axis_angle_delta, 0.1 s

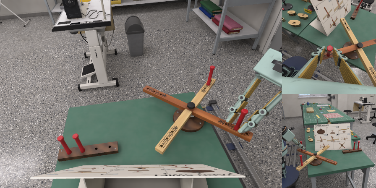R 366 -379 118, 53 22 -82, 37 -93 -1, 37. Camera 718 -30 623, -5 -73 -68, -99 12 -5

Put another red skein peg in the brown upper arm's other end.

position: 0.0 0.0 1.8
